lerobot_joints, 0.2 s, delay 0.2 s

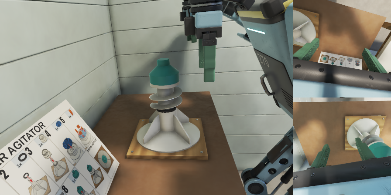R joints 149 56 -94 128 -60 97 -119, 349 -231 389, 0 0 -100, -21 98 0, 66. L joints 11 131 35 131 130 -76 53, 341 265 380, 0 0 -100, 0 100 0, 110. Torso joints 417. Base. Camera 394 762 507, 17 -92 -36, -99 -14 -9
{"right_j1.pos": 149.3, "right_j2.pos": 56.4, "right_j3.pos": -94.1, "right_j4.pos": 128.0, "right_j5.pos": -60.2, "right_j6.pos": 97.4, "right_j7.pos": -119.4, "right_grip.pos": 60, "left_j1.pos": 11.3, "left_j2.pos": 130.7, "left_j3.pos": 34.7, "left_j4.pos": 130.7, "left_j5.pos": 129.7, "left_j6.pos": -75.5, "left_j7.pos": 53.2, "left_grip.pos": 100, "t1.pos": 416.6, "forward.pos": 0.0, "left.pos": 0.0, "turn_left.pos": 0.0}

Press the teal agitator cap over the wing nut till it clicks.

{"done": true}
